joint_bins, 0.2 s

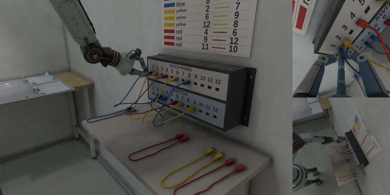R joints -23 32 109 38 -37 152, 645 188 216, 90 0 -44, -44 -7 -90, 2, tips 0 -4 146, 10 7 147, -10 6 147. Torso joints 284. Base. Camera 126 -531 414, 55 76 -34, 80 -59 -3

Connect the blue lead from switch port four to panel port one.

129 130 122 129 132 125 0 128 129 127 127 127 127 130 127 127 128 128 128 128
